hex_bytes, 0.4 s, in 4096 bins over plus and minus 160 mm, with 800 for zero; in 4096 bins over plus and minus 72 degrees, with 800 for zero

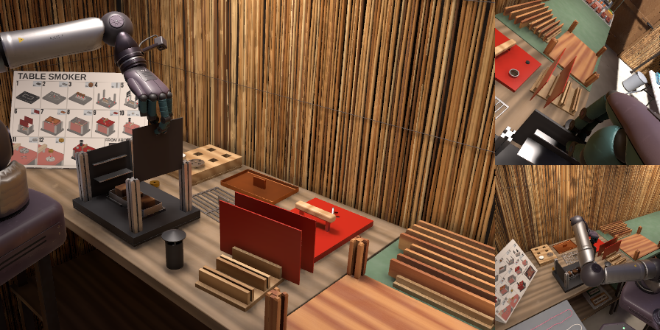R -192 391 1138, 2 100 -3, 72 -4 -69, 0, tips 15 40 124, 24 53 126, 7 53 125, -10 43 56, -22 41 51. Base. Camera 654, 1 39 92, 100 -2 0

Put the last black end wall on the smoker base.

7F87DBA847F281A801FFF800800800800800800800800800800800800800800800800800800
